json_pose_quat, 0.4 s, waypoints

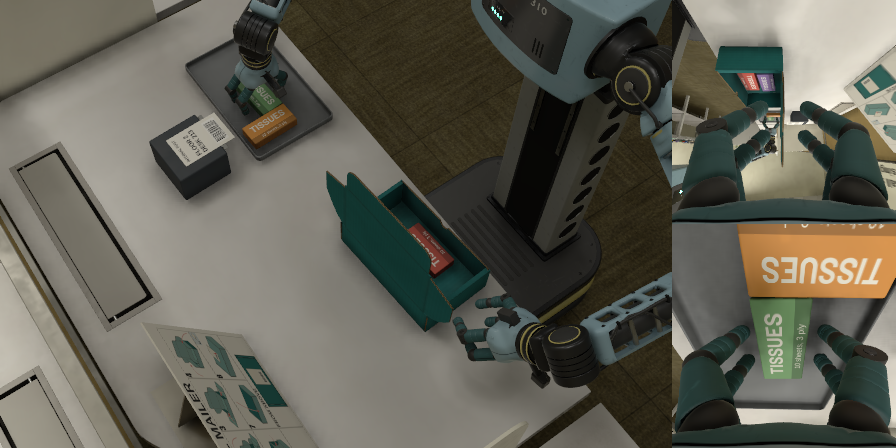R 435 -389 774, 1 -14 -99, 100 6 0, 70, tips 19 -43 131, 19 43 131, -19 43 131, -19 -43 131. L 458 333 966, 9 -70 -71, 100 9 3, 32, tips 19 24 131, 19 -24 131, -19 -24 131, -19 24 131. Base. Camera 948 687 2316, -27 -41 -87, -82 57 -2
{"right": {"position": [0.435, -0.389, 0.774], "rotation": [0.052, 0.684, 0.726, -0.050], "gripper": 0.070, "thumb": [0.019, -0.043, 0.131], "index": [0.019, 0.043, 0.131], "middle": [-0.019, 0.043, 0.131], "ring": [-0.019, -0.043, 0.131]}, "left": {"position": [0.458, 0.333, 0.966], "rotation": [0.293, 0.627, 0.678, -0.247], "gripper": 0.032, "thumb": [0.019, 0.024, 0.131], "index": [0.019, -0.024, 0.131], "middle": [-0.019, -0.024, 0.131], "ring": [-0.019, 0.024, 0.131]}, "base": [0.000, 0.000, 0.000]}

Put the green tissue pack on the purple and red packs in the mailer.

{"right": {"position": [0.435, -0.389, 0.772], "rotation": [0.052, 0.685, 0.725, -0.050], "gripper": 0.060, "thumb": [0.019, -0.037, 0.131], "index": [0.019, 0.039, 0.131], "middle": [-0.019, 0.039, 0.131], "ring": [-0.019, -0.038, 0.131]}, "left": {"rotation": [0.293, 0.626, 0.679, -0.247], "gripper": 0.033}}
